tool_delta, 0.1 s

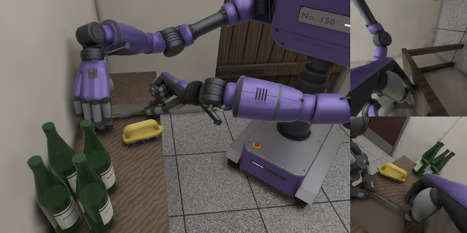R -275 718 807, 1 100 -1, 11 -1 -99, 40, tips 26 49 217, 37 115 219, 7 115 219, -22 116 213, -48 119 191. L -109 718 871, -83 56 -6, 8 2 -100, 0, tips 27 -69 217, 29 -95 219, 12 -79 109, -18 -75 98, -39 -73 89. Camera 748, 0 66 75, 100 0 0

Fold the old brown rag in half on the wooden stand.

R500500500500500500501t500500500i500500500m500500500r500500500l500500500 L500500500t500494498i501506498m500500500r500500500l501500500
